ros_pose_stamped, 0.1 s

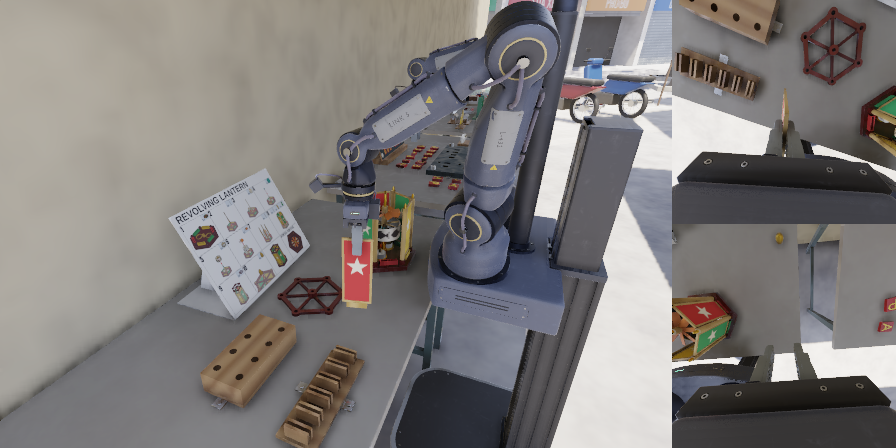R 340 -350 1148, 0 -1 -100, 0 -100 1, 28. L 289 306 1049, 0 1 -100, 27 -96 -1, 4. Base. Camera 8 988 1460, 40 -81 -43, -90 -43 -2
right_pose: {position: {x: 0.3398, y: -0.3502, z: 1.1480}, orientation: {x: 1.000, y: 0.000, z: 0.001, w: 0.003}}
right_gripper: {position: 0.0277}
left_pose: {position: {x: 0.2891, y: 0.3064, z: 1.0492}, orientation: {x: -0.990, y: -0.138, z: -0.003, w: 0.007}}
left_gripper: {position: 0.0042}
base: {forward: 0.0000, left: 0.0000, turn_left: 0.000}

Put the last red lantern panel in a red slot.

right_pose: {position: {x: 0.3397, y: -0.3500, z: 1.1481}, orientation: {x: 1.000, y: 0.000, z: 0.001, w: 0.003}}
left_pose: {position: {x: 0.2915, y: 0.2510, z: 1.0489}, orientation: {x: -0.989, y: -0.151, z: -0.003, w: 0.002}}
left_gripper: {position: 0.0002}
base: {forward: 0.0001, left: -0.0001, turn_left: 0.000}
